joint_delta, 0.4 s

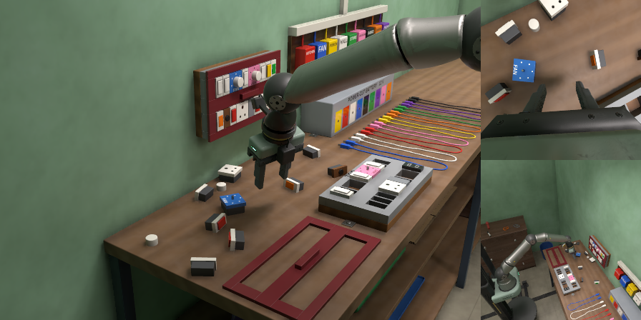R joints -15 51 -11 67 -9 51 35, 741 56 78, 25 -23 -94, -38 -92 12, 54. Torso joints 434. Base. Camera 199 909 546, 55 -74 -39, -81 -59 -1

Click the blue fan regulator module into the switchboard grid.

R489630492249546604623500 B500500500
